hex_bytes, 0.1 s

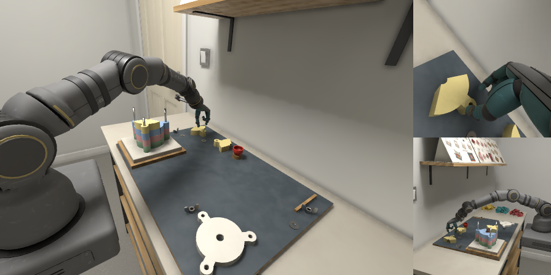R -2 339 825, 0 100 0, 76 0 65, 21, tips 13 16 105, 12 62 105, 5 36 62. Base. Camera 409, 2 45 90, 100 -5 0

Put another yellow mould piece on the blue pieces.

800800800800800800BF5800800800800800800800800800800800800
